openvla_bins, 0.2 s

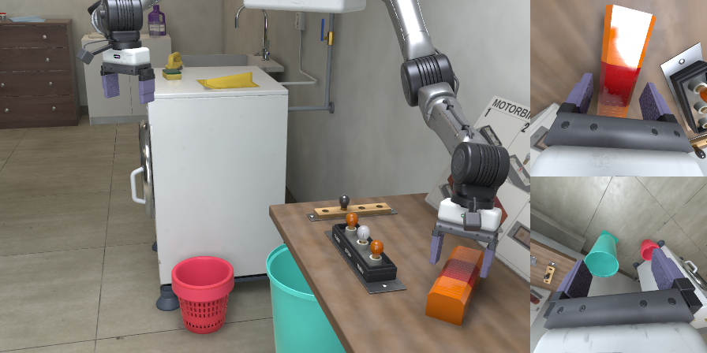R -305 -184 1205, -2 93 35, -86 -19 47, 94. L 340 149 940, -13 98 17, -86 -20 47, 74. Base. Camera 532, 2 -94 -35

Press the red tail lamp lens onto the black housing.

128 128 128 128 128 128 255 129 143 134 128 128 128 200 128 128 128
